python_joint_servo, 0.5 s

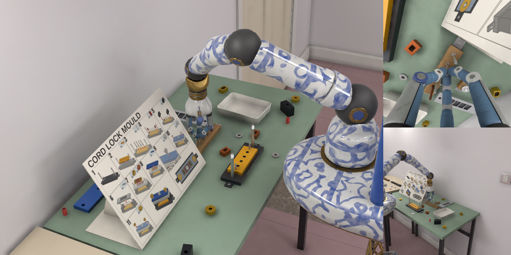R joints -22 58 -43 91 48 50 -40, 572 -59 63, 1 0 -100, 100 1 1, 3, tips 0 -9 147, 9 5 147, -8 4 148. Torso joints 584. Base. Camera -198 1341 1209, 41 -71 -57, -88 -46 -5
arm.servo_j([-0.379, 1.008, -0.742, 1.591, 0.836, 0.878, -0.696])
arm.gripper.move(0.003)
arm.move_thumb(0.000, -0.009, 0.147)
arm.move_index(0.009, 0.005, 0.147)
arm.move_middle(-0.008, 0.004, 0.148)
torso.move(0.584)
base.move(0.000, 0.000, 0.000)

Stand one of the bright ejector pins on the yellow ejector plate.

arm.servo_j([-0.428, 0.870, -0.761, 1.690, 0.748, 0.887, -0.797])
arm.gripper.move(0.000)
arm.move_thumb(0.000, -0.005, 0.144)
arm.move_index(0.003, 0.002, 0.143)
arm.move_middle(-0.001, 0.000, 0.143)
